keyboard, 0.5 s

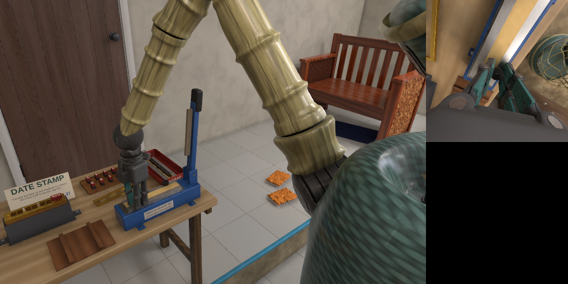R -242 604 760, 0 100 1, 78 0 -63, 20. Base. Camera 695, 0 46 89, 100 0 0

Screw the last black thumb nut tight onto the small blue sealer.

> e10 x9
